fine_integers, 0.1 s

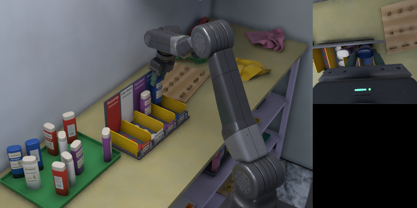R 635 -314 164, 25 -1 -97, -6 -100 0, 46. Base. Camera -276 1054 1212, 45 -68 -58, -83 -56 0
63460,-31356,16440,31078,-966,4008,4643,0,0,0

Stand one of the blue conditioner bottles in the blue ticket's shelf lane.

63407,-31415,15839,31010,-952,4065,4254,1,4,-1
